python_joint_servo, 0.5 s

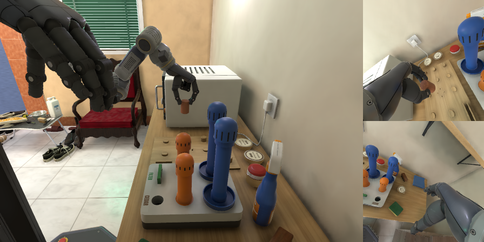R joints 85 104 -35 137 104 -110 81, 290 -270 412, 0 0 -100, 90 -44 0, 96, tips 15 -12 123, 21 106 124, 4 106 125, -13 107 122, -28 104 102. L joints 25 50 -52 103 20 -101 41, 530 118 251, 1 0 -100, -100 -5 -1, 24, tips 15 -27 124, 24 -65 126, 6 -66 125, -9 -41 58, -21 -40 52. Torso joints 568. Base. Camera 384 -543 488, 18 89 -43, 98 -20 0
right.servo_j([1.491, 1.814, -0.604, 2.390, 1.815, -1.928, 1.417])
right.gripper.move(0.096)
right.move_thumb(0.015, -0.012, 0.123)
right.move_index(0.021, 0.106, 0.124)
right.move_middle(0.004, 0.106, 0.125)
right.move_ring(-0.013, 0.107, 0.122)
right.move_little(-0.028, 0.104, 0.102)
left.servo_j([0.429, 0.877, -0.911, 1.798, 0.350, -1.756, 0.709])
left.gripper.move(0.024)
left.move_thumb(0.015, -0.027, 0.124)
left.move_index(0.024, -0.065, 0.126)
left.move_middle(0.006, -0.066, 0.125)
left.move_ring(-0.009, -0.041, 0.058)
left.move_little(-0.021, -0.040, 0.052)
torso.move(0.568)
base.move(0.000, 0.000, 0.000)

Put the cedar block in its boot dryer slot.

right.servo_j([1.490, 1.813, -0.610, 2.392, 1.810, -1.925, 1.418])
left.servo_j([0.265, 0.927, -1.186, 1.938, 0.300, -2.008, 1.279])
left.gripper.move(0.009)
left.move_thumb(0.017, -0.050, 0.117)
left.move_index(0.022, -0.052, 0.122)
left.move_middle(0.006, -0.055, 0.121)
left.move_ring(-0.010, -0.042, 0.057)
left.move_little(-0.021, -0.041, 0.052)
torso.move(0.569)
